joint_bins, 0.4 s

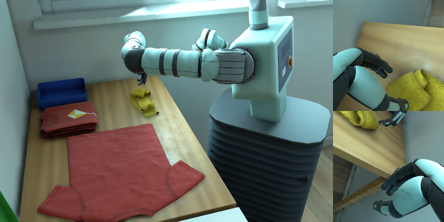R joints 29 37 -21 138 71 -119 73, 421 -152 845, 0 1 -100, 94 35 0, 19, tips 13 24 105, 18 56 105, 4 55 105. L joints 94 36 -79 77 116 -79 7, 553 37 848, -10 36 -93, -25 89 38, 50, tips 12 -8 104, 17 -71 106, 3 -71 105. Torso joints 183. Base. Camera -192 1156 1536, 41 -74 -53, -88 -48 0

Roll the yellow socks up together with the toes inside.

128 128 128 128 128 128 128 61 128 128 128 128 128 128 128 128 128 129 103 119 97 133 106 106 157 128 128 128 128 128 128 128 128 128 128 128 128 128
